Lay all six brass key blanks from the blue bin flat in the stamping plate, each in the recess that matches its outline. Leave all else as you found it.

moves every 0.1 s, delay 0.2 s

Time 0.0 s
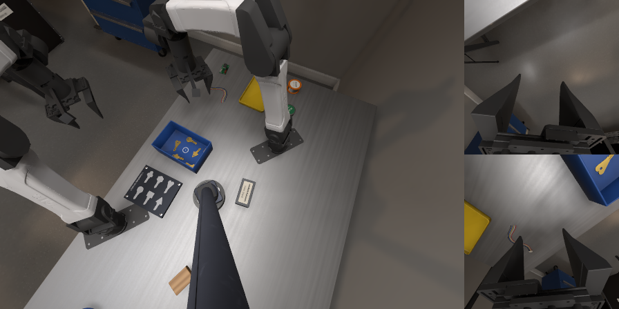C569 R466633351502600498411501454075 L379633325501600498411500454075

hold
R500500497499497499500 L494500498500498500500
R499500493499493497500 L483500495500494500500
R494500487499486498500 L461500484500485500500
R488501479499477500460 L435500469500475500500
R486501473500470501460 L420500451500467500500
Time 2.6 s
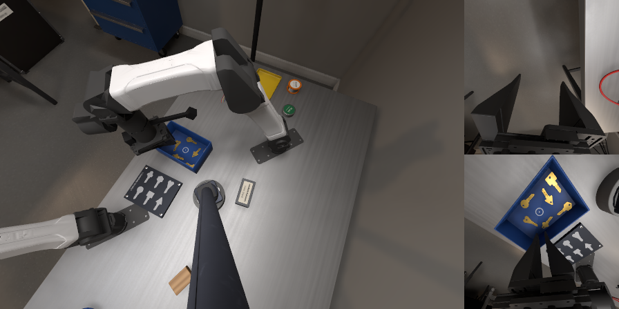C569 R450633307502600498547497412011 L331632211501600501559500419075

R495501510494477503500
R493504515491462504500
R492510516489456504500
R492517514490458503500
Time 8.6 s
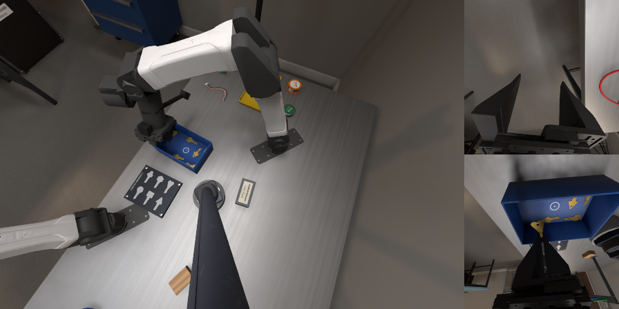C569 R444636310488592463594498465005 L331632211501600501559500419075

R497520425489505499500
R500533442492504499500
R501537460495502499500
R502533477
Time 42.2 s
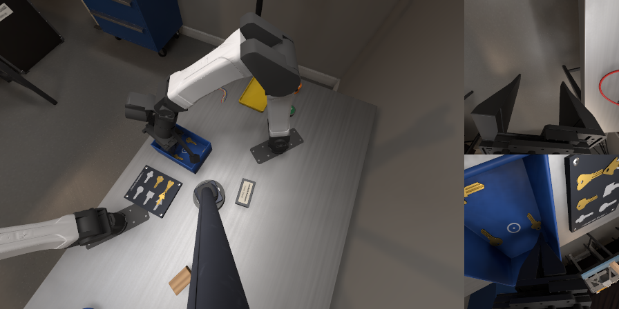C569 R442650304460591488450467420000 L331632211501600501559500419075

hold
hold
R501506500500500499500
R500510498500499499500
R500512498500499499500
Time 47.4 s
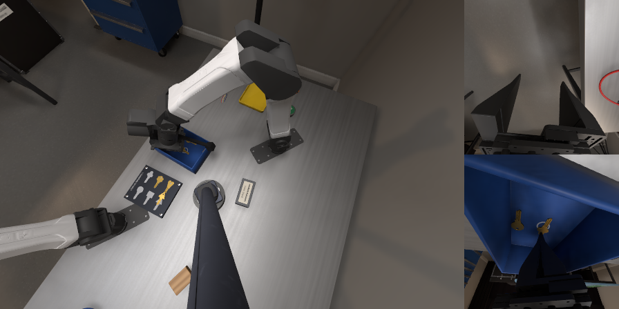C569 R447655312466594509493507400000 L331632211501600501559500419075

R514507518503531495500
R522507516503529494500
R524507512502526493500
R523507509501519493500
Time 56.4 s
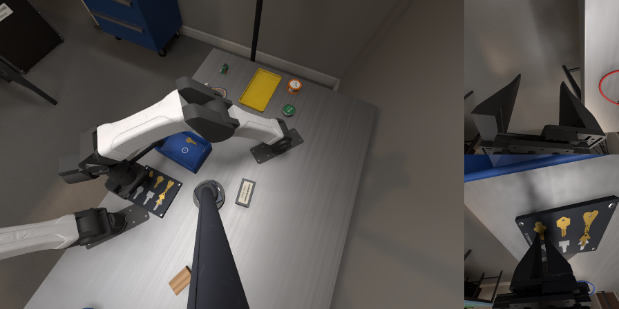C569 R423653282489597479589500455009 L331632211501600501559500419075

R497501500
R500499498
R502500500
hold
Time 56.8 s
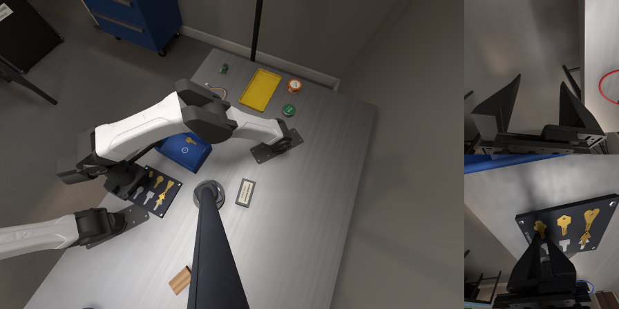C569 R423653282490597479590500456015 L331632211501600501559500419075

hold
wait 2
R501492500 L498498510501501499500
R501483500499500500500 L496497523502503498500
R499470501497500501500 L492496548502506498500
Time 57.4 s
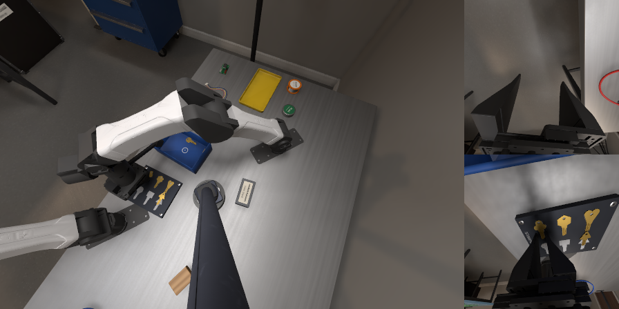C569 R423652281489597479590500456015 L331632211501600501559500419075

R500462501496501502540 L491496572502509498460
R501458513497503502540 L498495591502512498460
R503460528498506502540 L509493596502513498460
R507469547500511500525 L522493592502512498474
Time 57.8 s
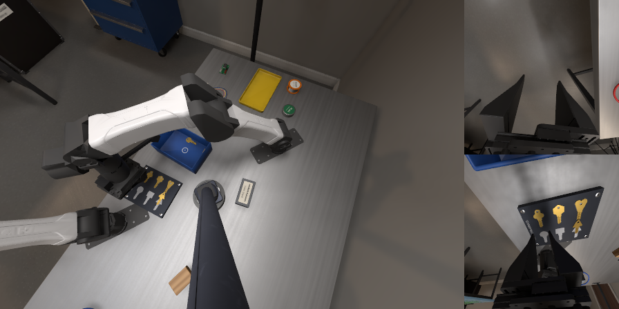C569 R423642282488596476589500455038 L328632233505600504551501414050

R512479561502515499500 L533494588501512497500
R518489566503516498500 L542495583501513497500
R522494564504517497500 L547496578501513498500
R525496561504517497500 L556495569501513498500
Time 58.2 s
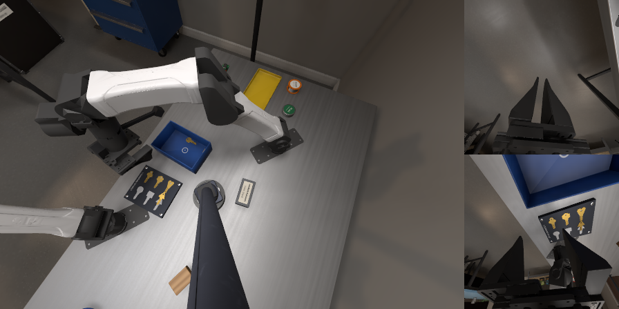C569 R426632302485597479581500442074 L336630269508600505535502406013

R528496560503517498500 L563495562501513497500
R532495558503517497500 L570497554501513497500
R536494556503517497500 L574499547500513497500
R539493551503517497500 L579499537500513497500
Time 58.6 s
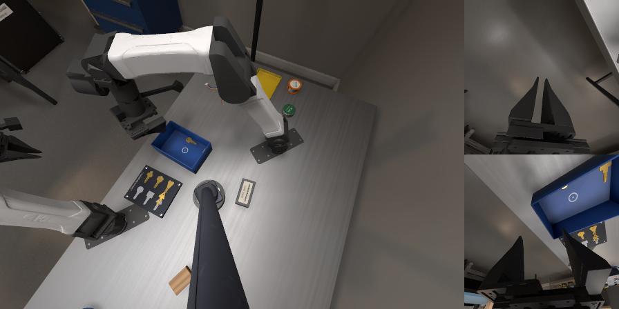C569 R436631326486598487566500425074 L357629297512599505517503402013

R543493546503518496500 L580499529500513497500
R545493541502518496500 L582500518500513497500
R548494538502517496500 L583501510500513498500
R549494534502517496500 L583501500499513498500
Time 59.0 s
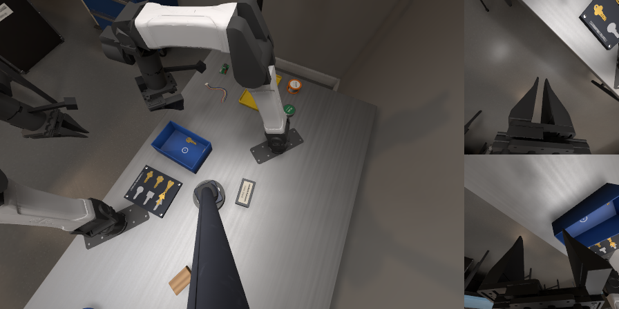C569 R451629346488599494546500411074 L388629312517599503499503400013

R549495530502517495500 L582501492499513497500
R549495526501517495500 L575502483499512497500
R550495521501517495500 L566503478499511498500
R548494516501517496500 L550502478499508499500
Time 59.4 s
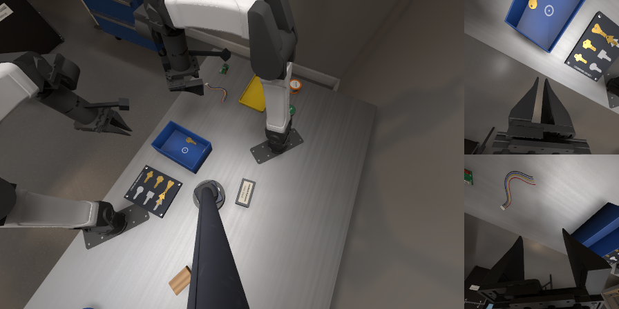C569 R470627360493600499525500403074 L420629313520598499481503402013

R544495511500516496500 L534502482500505499500
R536497507500512497500 L520501488500503499500
R528498504500509497500 L511501494
R518498502500506498500 L505500498500501500500
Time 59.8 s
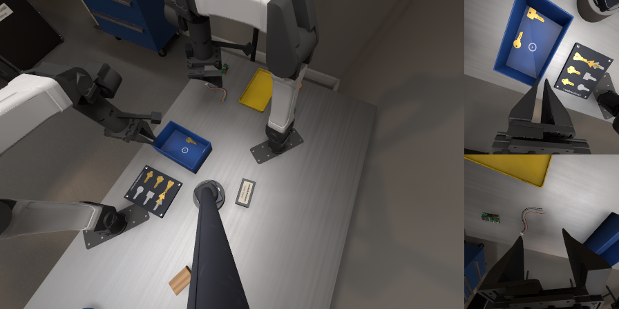C569 R487626366498600500503500400074 L438630305522598496471503404013

R509498501
L501500499
R503499500
hold
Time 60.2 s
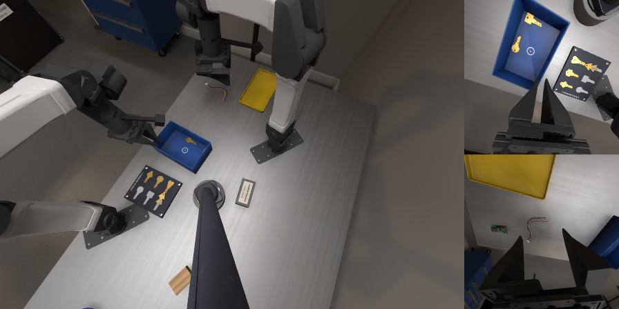C569 R492625367500600500497500400074 L440631305522598496470502405013

hold
R503499499500501499500 L505501506504500503488
L510505513509500508500
L519518523517500516500
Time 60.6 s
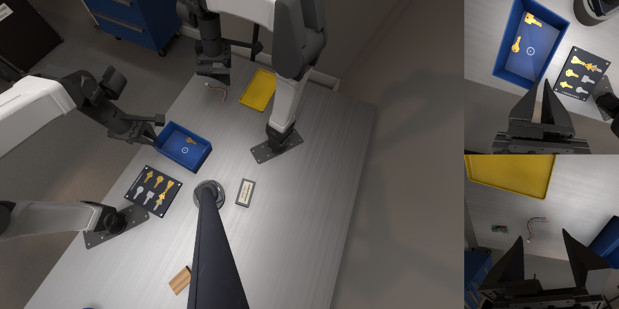C569 R493625367501600502492502400074 L440631305521598496470503405010

L527530531523500521500
L530538532524502521500
L526538527520503518500
L518533518514502513500
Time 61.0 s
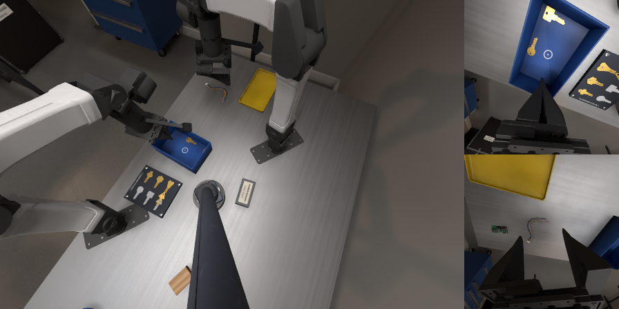C569 R493625367501600500497500400074 L448639315499598520467519408000

L511526509509501508500
L505517503504501504500
L502510501
L500506501
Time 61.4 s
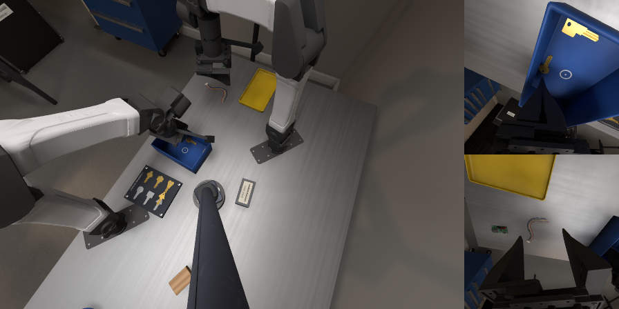C569 R493625367501600500497500400074 L454650321485591538461530413000

hold
hold
hold
L500506499499501500500
L500509499
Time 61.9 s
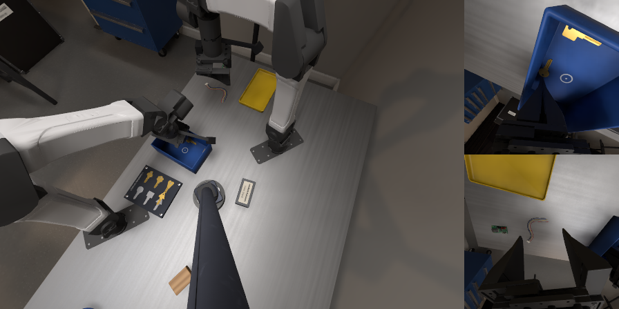C569 R493625367501600500497500400074 L455651322485591538461530413000

L500511499499501500500
L500511500
L499509500499501499500
L497507498498501500500
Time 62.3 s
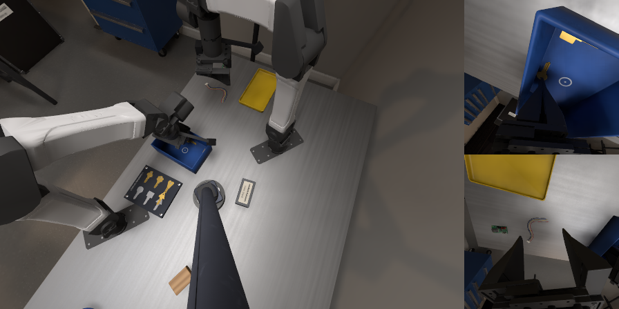C569 R493625367501600500497500400074 L455654322485591538460529413000

L489511487492505504500
L480514475486510508500
L477512470483516510500
L477510469483521511500
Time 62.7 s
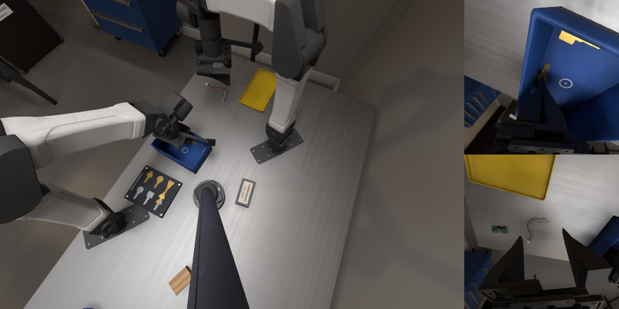C569 R493625367501600500497500400074 L454655322487592537457528414000

L478510469483522511500
L479510469483520511500
L481510473486515510500
L486508479489509507500
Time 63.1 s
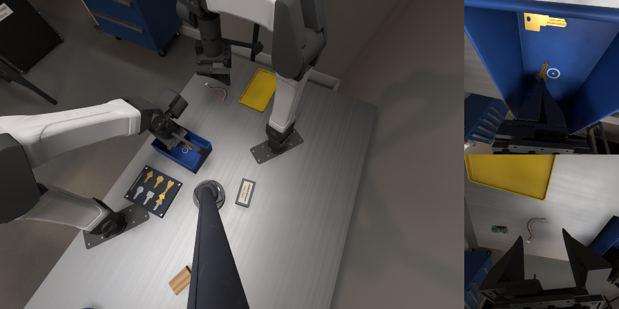C569 R493625367501600500497500400074 L451655316489595529435515426000

L493502491495504503500
L498497501500500501528
L500496500499495501500
L500497497497488502500
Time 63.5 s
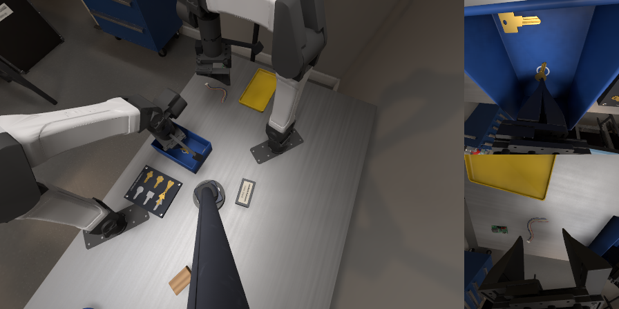C569 R493625367501600500497500400074 L449654314488596526427510432000

L499497496494476502500
L499496498493467501500
L500496499493466500500
L501498499495472499500
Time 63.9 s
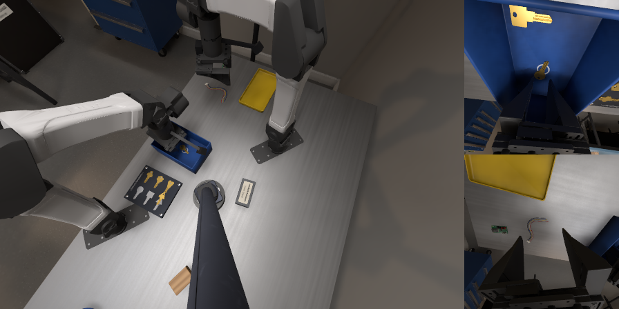C569 R493625367501600500497500400074 L449653314482597518444505417028

L500500500496482500500
L500500501498490500500
L500500501499495500500
hold
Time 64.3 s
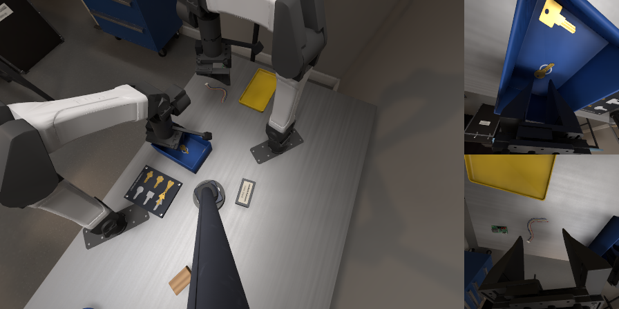C569 R493625367501600500497500400074 L449653313478597505474499403028

hold
hold
L502503502501504502500
L503505503502507504500
L502508503503508505500
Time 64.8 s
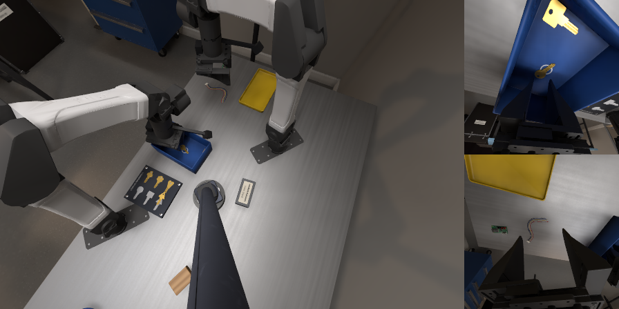C569 R493625367501600500497500400074 L449653313478597505476499403028

L503508502502507505500
L502507500501505503500
L501505500
hold
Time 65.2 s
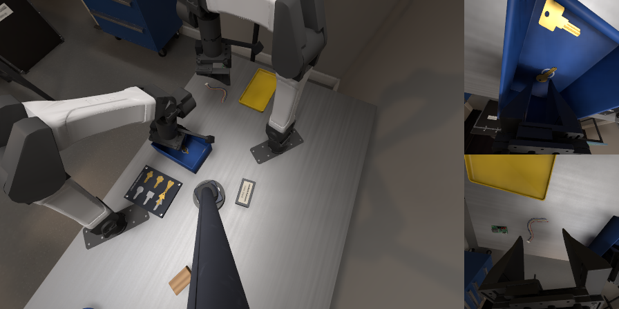C569 R493625367501600500497500400074 L450655314472596510467500406028

hold
L501504499500501500472
hold
hold
hold
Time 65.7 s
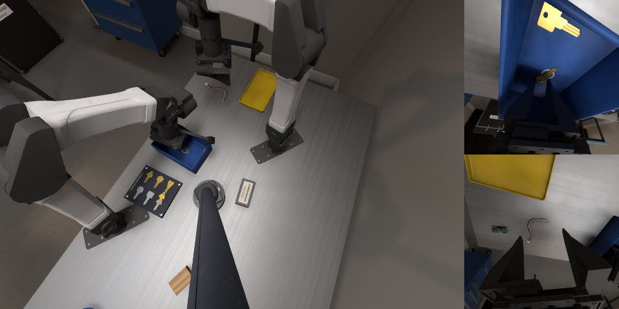C569 R493625367501600500497500400074 L450655314473596511466501406020

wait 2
L500493499
L499480499
L500464499
L499452497501504498500
L490448485499514497500
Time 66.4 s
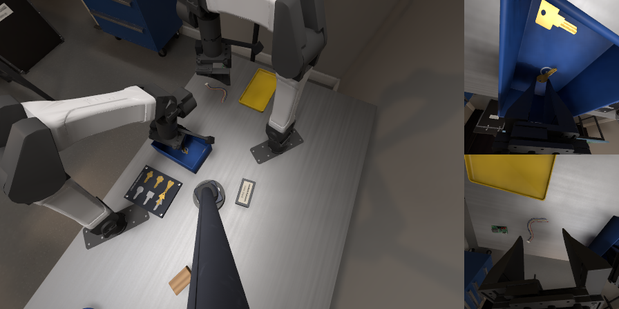C569 R493625367501600500497500400074 L449653314472595509466499406020

L477451470495526497500
L464466456493538497500
L457486447492547497500
L454514442491551499500
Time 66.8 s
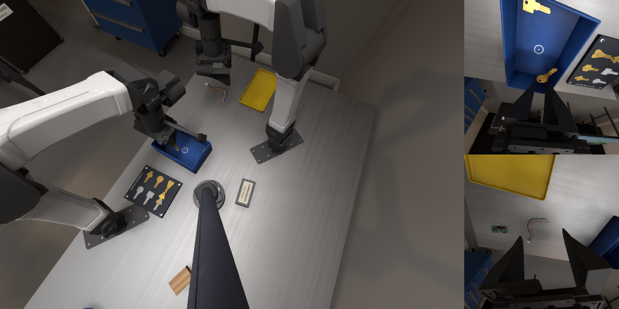C569 R493625367501600500497500400074 L445634308476596512450498413020

L456534445491550500500
L462542453492542501500
L469540463494534501500
L480534476496523501500
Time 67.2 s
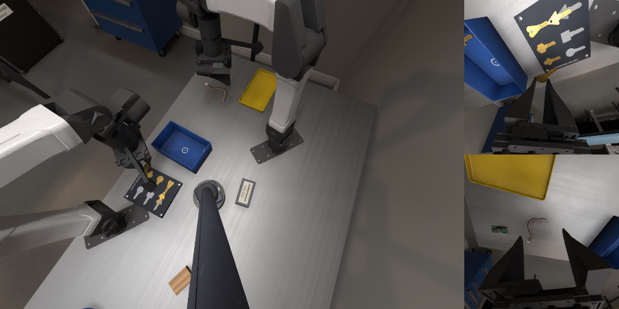C569 R493625367501600500497500400074 L428636287487598513407492463020

L489527486498514501500
L495518494499506500500
L497510497499502500500
L500504499
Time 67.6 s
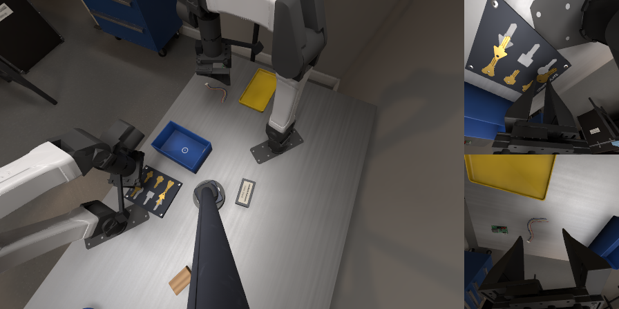C569 R493625367501600500497500400074 L420650276489599511401489498020

L500502499
hold
hold
L499501498500500501500
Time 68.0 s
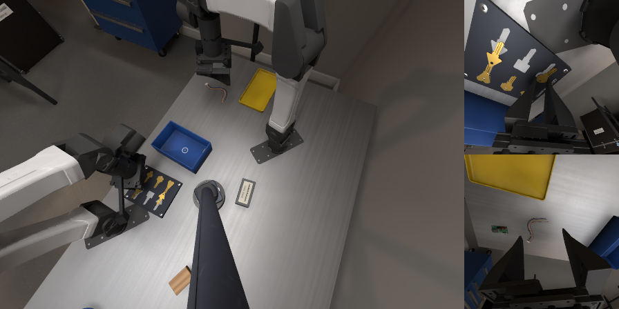C569 R493625367501600500497500400074 L419652276489599510401489500020

L497500497500499502500
L498501499500498501500
L500503501
L500505500500500500500
L500507500
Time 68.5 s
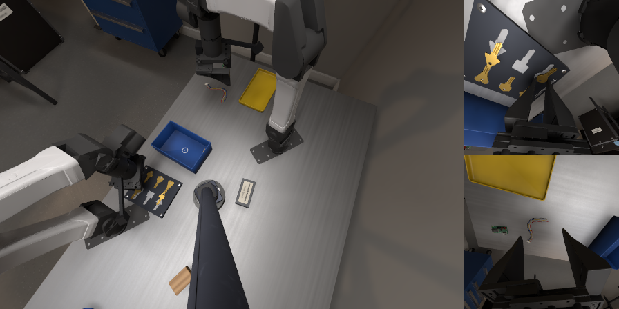C569 R493625367501600500497500400074 L418652275488599510401488498020

L501505505502499500500
L502503510504498499500
L504503515506499498500
L506502519508498497500
L509502522509498497500
L510501524510499496500
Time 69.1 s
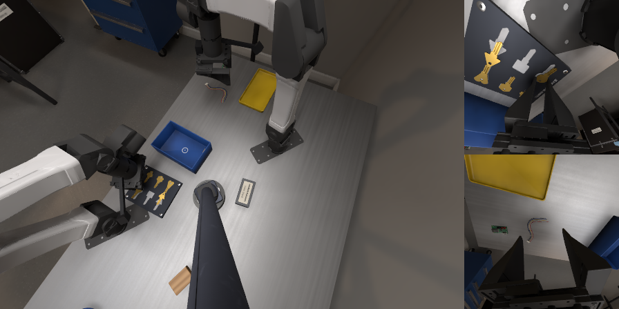C569 R493625367501600500497500400074 L419653276488599511401488498020

L510501522511500495500
L509501520513500495500
L507501517513500495500
L505501514512500496510
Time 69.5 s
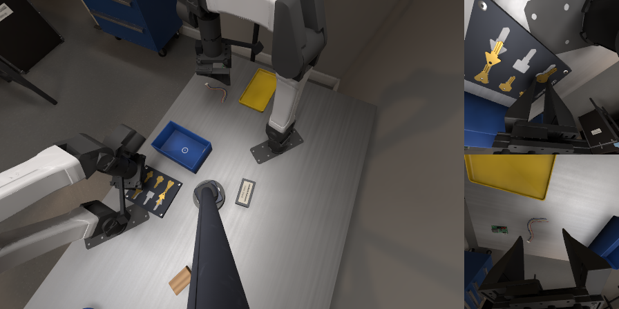C569 R493625367501600500497500400074 L419653276489599511401489498020

L505501514510500497504
L505501511507500498500
L505501503502500499500
L505501496499500500500
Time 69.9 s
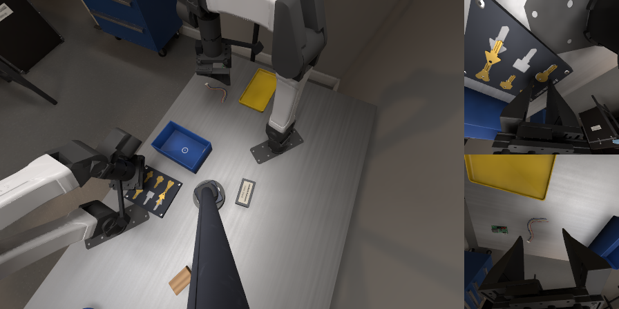C569 R493625367501600500497500400074 L419653277492598518400492497024

L502502496498500500500
L497502498
L493502500
L492502501498500500505
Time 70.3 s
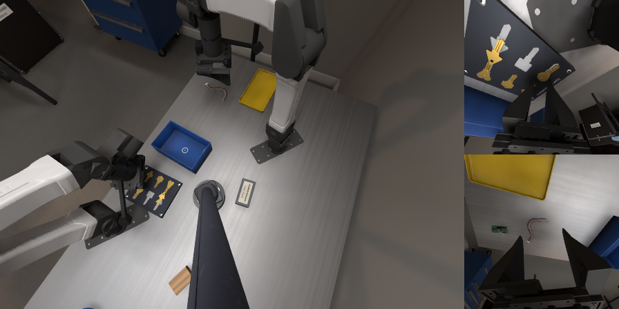C569 R493625367501600500497500400074 L420653277491598519400492497024

L496500499
L502499497
L502499497
hold
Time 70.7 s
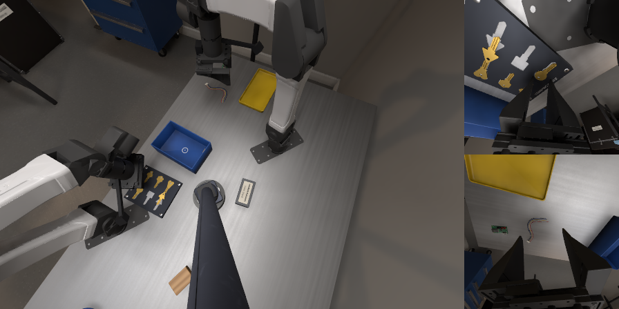C569 R493625367501600500497500400074 L418653277492598517400493498029

hold
hold
L500496500
L500493500499501499500
L500490499493502498500
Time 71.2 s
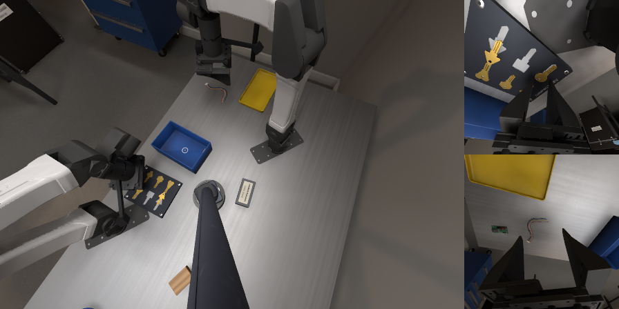C569 R493625367501600500497500400074 L419653276492598517400492497029

L501491497487503497500
L501494496482503497500
L501498495481503497500
L501501496485503497500
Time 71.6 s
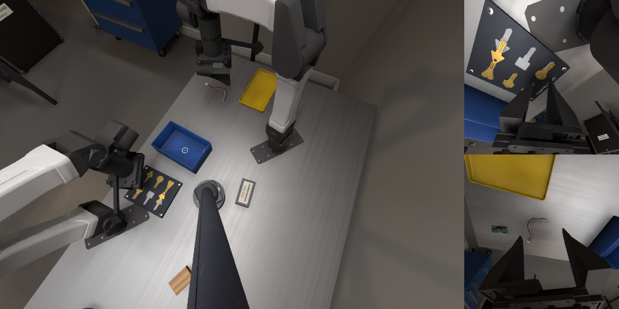C569 R493625367501600500497500400074 L419650275495600505400495501029

L501502498491502498500
L501502501496501499500
L501502502499500499500
hold
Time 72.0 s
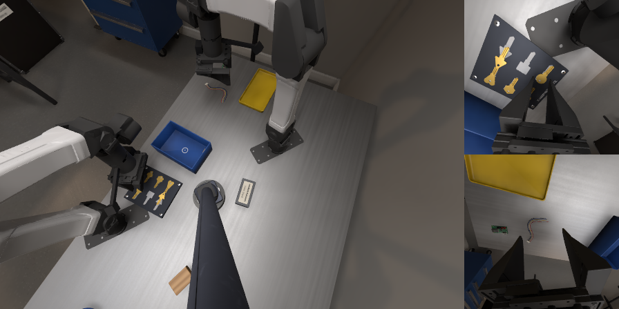C569 R493625367501600500497500400074 L419650273498599487400498505029

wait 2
L500503501
L500506501
L499508499
L499509499
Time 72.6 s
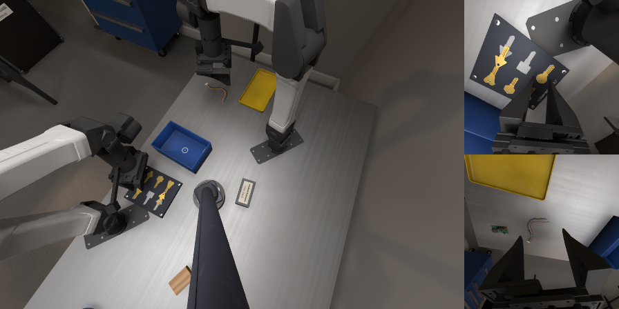C569 R493625367501600500497500400074 L419651274498599487400499505029

L499507499
L500505499
L500503499499500500472
hold
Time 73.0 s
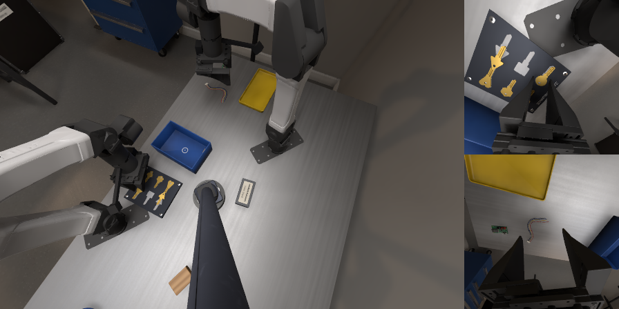C569 R493625367501600500497500400074 L419654274498599487400499505029

hold
hold
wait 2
L500499499498500501500
L499494499495499504500
